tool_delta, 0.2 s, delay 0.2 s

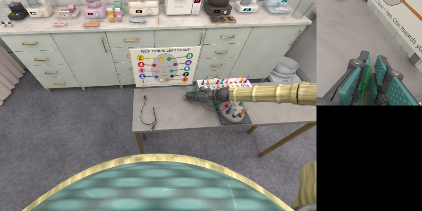R 209 775 659, -74 54 41, 49 0 87, 12. Base. Camera 809, 0 80 60, 100 0 0

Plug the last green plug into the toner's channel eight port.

R495500504500500500499 B500500500
